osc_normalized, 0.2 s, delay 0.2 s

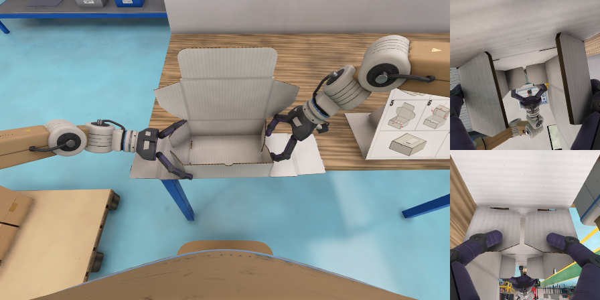R 413 -127 59, -1 50 -86, -100 -2 0, 57, tips 0 -38 137, 0 36 136. L 409 99 44, 9 -93 -37, 98 3 17, 126, tips 0 87 136, 0 -83 139. Base. Head 0 57. Camera 93 1 537, 54 0 -84, 0 -100 0

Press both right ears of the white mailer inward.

[0.000, 0.000, 0.000, 0.000, 0.000, 0.000, 0.07, 0.000, 0.000, 0.000, 0.000, 0.006, 0.006, 0.000, 0.000, 0.000, 0.000, 0.000, 0.000, -1.00, 0.000, -0.008, 0.004, 0.000, 0.011, 0.005, 0.000, 0.000, 0.000, 0.000, 0.000]
